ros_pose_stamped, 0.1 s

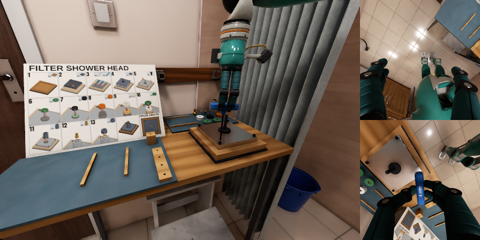R 281 -410 161, 1 2 -100, -47 89 1, 10, tips 0 -14 145, 12 14 146, -12 14 146. L 342 184 389, 0 0 -100, 0 -100 0, 126, tips 0 75 145, 12 -74 147, -12 -74 147. Base. Head -52 22. Camera 165 -73 252, 58 -73 -37, -78 -62 0
right_pose: {position: {x: 0.2812, y: -0.4100, z: 0.1613}, orientation: {x: -0.240, y: 0.971, z: 0.009, w: 0.006}}
right_gripper: {position: 0.0102}
right_thumb: {thumb_x: 0.0000, thumb_y: -0.0136, thumb_z: 0.1451}
right_index: {index_x: 0.0115, index_y: 0.0135, index_z: 0.1464}
right_middle: {middle_x: -0.0115, middle_y: 0.0139, middle_z: 0.1459}
left_pose: {position: {x: 0.3418, y: 0.1840, z: 0.3887}, orientation: {x: 1.000, y: 0.000, z: -0.002, w: 0.000}}
left_gripper: {position: 0.1261}
left_thumb: {thumb_x: 0.0000, thumb_y: 0.0751, thumb_z: 0.1454}
left_index: {index_x: 0.0115, index_y: -0.0740, index_z: 0.1466}
left_middle: {middle_x: -0.0115, middle_y: -0.0740, middle_z: 0.1466}
base: {forward: 0.0000, left: 0.0000, turn_left: 0.000}
head: {pan: -0.900, tilt: 0.383}

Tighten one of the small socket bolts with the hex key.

right_pose: {position: {x: 0.2808, y: -0.4080, z: 0.1613}, orientation: {x: -0.479, y: 0.878, z: 0.002, w: 0.007}}
right_gripper: {position: 0.0000}
right_thumb: {thumb_x: 0.0000, thumb_y: 0.0057, thumb_z: 0.1361}
right_index: {index_x: 0.0115, index_y: -0.0044, index_z: 0.1385}
right_middle: {middle_x: -0.0115, middle_y: -0.0016, middle_z: 0.1396}
left_pose: {position: {x: 0.3415, y: 0.1839, z: 0.3890}, orientation: {x: 1.000, y: 0.000, z: -0.002, w: 0.000}}
base: {forward: 0.0001, left: -0.0001, turn_left: 0.000}
